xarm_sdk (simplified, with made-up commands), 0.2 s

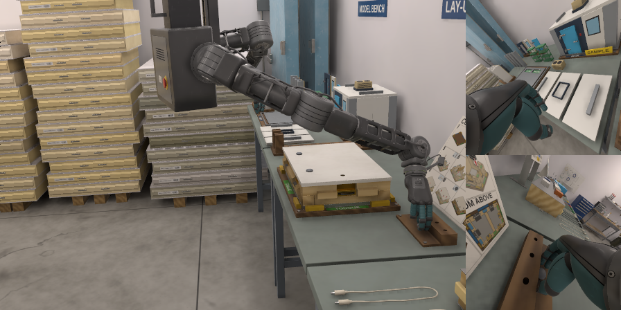R 523 -619 26, 0 0 -100, -50 -86 0, 33, tips 14 23 124, 23 71 125, 6 72 125, -10 40 66. L 476 502 175, 1 0 -100, -77 -64 -1, 30, tips 15 -24 124, 21 -69 125, 4 -69 125, -13 -69 122. Base. Camera -388 -1622 657, 30 91 -30, 94 -33 -6
right.set_servo_cartesian([522.8, -619.2, 26.4, 179.9, -0.3, -30.2])
right.set_gripper_position(293)
right.move_thumb(13.6, 23.1, 124.1)
right.move_index(23.5, 70.9, 125.4)
right.move_middle(6.3, 71.5, 125.2)
right.move_ring(-9.6, 40.3, 66.2)
left.set_servo_cartesian([476.3, 502.5, 174.6, -179.7, -0.2, -50.1])
left.set_gripper_position(269)
left.move_thumb(14.6, -23.8, 124.3)
left.move_index(20.9, -69.4, 125.1)
left.move_middle(3.6, -69.0, 125.1)
left.move_ring(-12.8, -69.4, 121.6)
base.move(0.0, 0.0, 0.0)

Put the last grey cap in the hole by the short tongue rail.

right.set_servo_cartesian([523.5, -618.4, 25.4, 179.9, -0.3, -30.3])
right.set_gripper_position(301)
right.move_thumb(14.9, 22.5, 124.4)
right.move_index(23.9, 70.2, 125.8)
right.move_middle(6.3, 71.6, 125.1)
right.move_ring(-9.6, 40.4, 65.4)
left.set_servo_cartesian([476.7, 502.5, 175.0, -179.7, -0.2, -50.1])
left.move_thumb(14.8, -23.5, 124.3)
left.move_index(20.9, -70.2, 124.7)
left.move_middle(3.6, -68.9, 125.1)
left.move_ring(-12.4, -69.7, 121.8)
base.move(0.1, 0.0, 0.0)
